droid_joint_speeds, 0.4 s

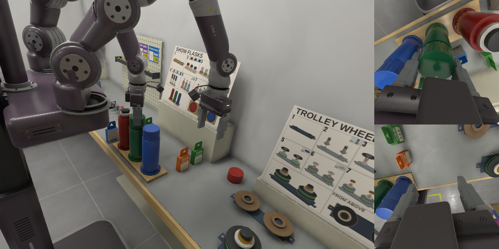R joints 27 37 -3 116 0 30 -26, 397 -359 272, -1 0 -100, -1 -100 0, 78. L joints -47 15 49 92 0 23 -167, 291 -60 208, 0 0 -100, 56 83 0, 62. Torso joints 851. Base. Camera -92 -739 598, 62 63 -46, 74 -66 10

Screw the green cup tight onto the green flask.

[0.00, -0.01, 0.00, 0.01, 0.00, -0.01, 0.00, 0.17, -0.01, -0.03, -0.01, 0.02, -0.04, 0.02, 0.74, 0.10, 0.001, 0.000, 0.000, 0.000]
